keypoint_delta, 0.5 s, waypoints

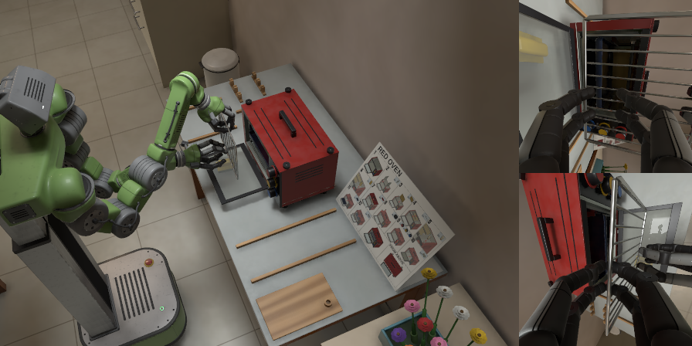R -162 1137 1174, 47 86 19, -80 50 -32, 0, tips 19 -5 146, 18 8 146, -18 7 146, -18 -6 146. L -201 1270 1155, 90 26 36, 24 -97 10, 30, tips 18 23 146, 18 -23 146, -18 -23 146, -18 23 146. Base. Camera 1442, -3 77 64, 100 5 0

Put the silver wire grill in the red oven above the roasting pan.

R489503494499501501499501501t500504498i500495498m500496498r500504499 L543500518500498501501498501t500500500i500500500m500500500 B500500500
